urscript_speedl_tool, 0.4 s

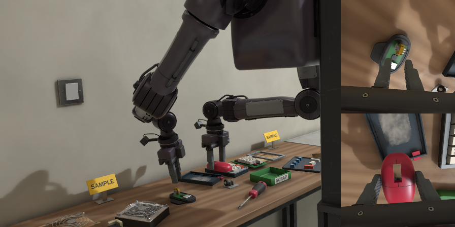R 149 380 1333, 0 100 0, 70 0 72, 57. L -5 382 1206, 14 98 11, 40 -16 90, 22. Base. Camera 459, -1 13 99, 100 7 0

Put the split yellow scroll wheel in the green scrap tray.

speedl(in_tool([0.000, 0.001, 0.000, 0.00, 0.00, 0.00]), a=5) # right
rq_move(137) # right
speedl(in_tool([0.014, 0.028, -0.002, 0.35, 0.09, 0.74]), a=5) # left
rq_move(204) # left
set_base([0.000, 0.000, 0.000])
